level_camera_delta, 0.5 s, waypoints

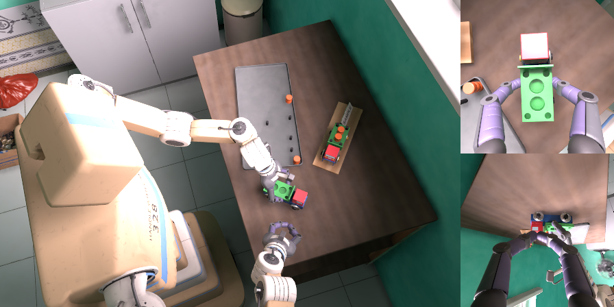R 95 1144 306, 29 71 64, -91 0 42, 0, tips 0 -8 145, 0 6 146. L 95 1209 440, 39 91 -18, -44 1 -90, 45, tips 0 30 145, 0 -32 146. Base. Camera 1257, -6 90 43, 100 6 0

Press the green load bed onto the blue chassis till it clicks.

R501500500t500503499i500496499 L499500501500500501499t500502500i500498500 B500500500
